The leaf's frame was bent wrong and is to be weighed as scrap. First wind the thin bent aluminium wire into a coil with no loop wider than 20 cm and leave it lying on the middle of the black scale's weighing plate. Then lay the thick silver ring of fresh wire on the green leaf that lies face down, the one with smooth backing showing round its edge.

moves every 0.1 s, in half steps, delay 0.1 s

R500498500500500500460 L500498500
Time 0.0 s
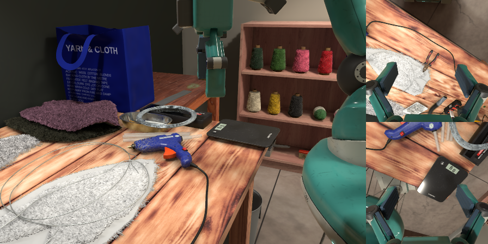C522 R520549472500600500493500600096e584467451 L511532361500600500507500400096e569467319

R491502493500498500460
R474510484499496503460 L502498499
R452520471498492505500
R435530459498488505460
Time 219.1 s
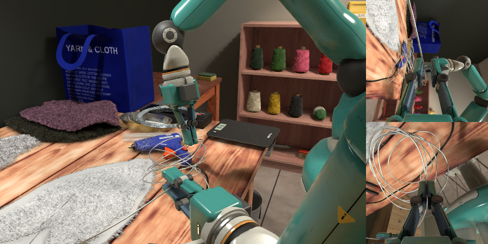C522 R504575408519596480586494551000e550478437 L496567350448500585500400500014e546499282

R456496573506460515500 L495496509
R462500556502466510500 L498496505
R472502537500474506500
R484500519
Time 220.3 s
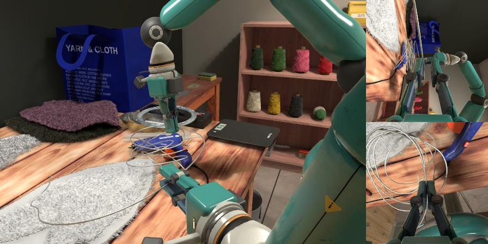C522 R492575426513599489563501578000e547483441 L495566352447500585500400500014e545499283

L502498499
hold
hold
hold
hold
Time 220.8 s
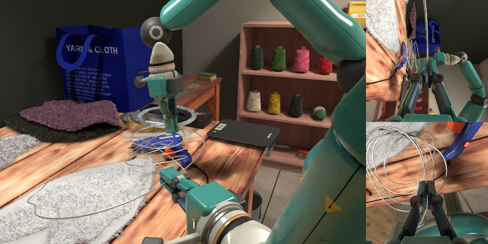C522 R492575426513599489563501578000e547482441 L495566352447500585500400500001e545499283

hold
hold
hold
R482500492499478503500
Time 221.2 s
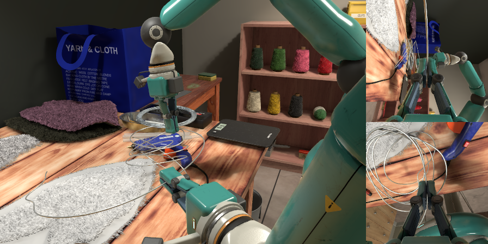C522 R492575426513599489563501578000e547482441 L495566352447500585500400500000e545499283

R459502484499454503500
R437504471500430504500
R425504461500410506500
R425504452499402509500
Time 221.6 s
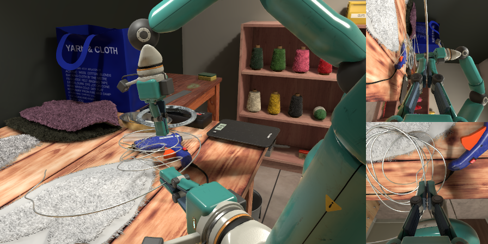C522 R484576422514599492535502594000e540488437 L495566352447500585499400500000e545499283

R431502445498400512500
R439502442496400512500
R445500438494400513500
R452500433492400512500
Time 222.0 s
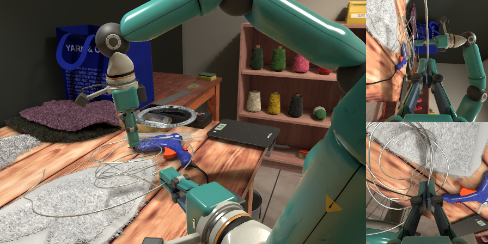C522 R468577411510600500462504592000e530498425 L495566352447501585500400500000e545499283

R460500432490400513500
R481498430487400511500
R500494429488398509500
R518492431488398507500
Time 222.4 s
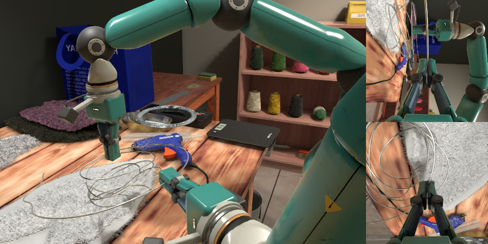C522 R460578395502600497409503542000e527504416 L495566352447501584500400500000e545499284

R529490433486398503500
R538486442486398503500
R545486450487398501500
R550486457489398500500
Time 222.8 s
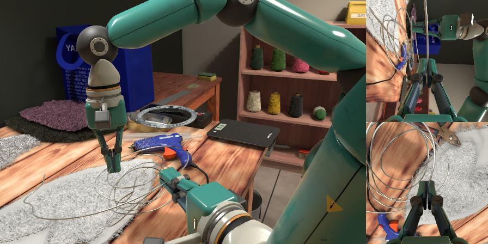C522 R465577382504600491403501477000e529501411 L495566352447500584500400500000e545499283

R553486466492398501500
R557486476491400504500
R557486482488402507500
R546488491488420507500
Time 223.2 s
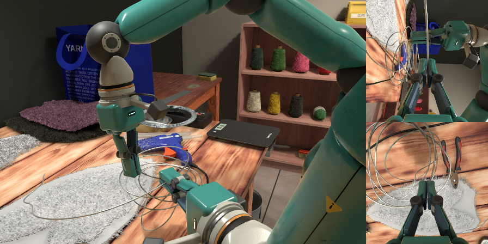C522 R477574373511599489453496412000e533495409 L495566352447500584500400500000e545499283

R533492496491442506500
R517496500496468501500
R504496500498486501500
hold
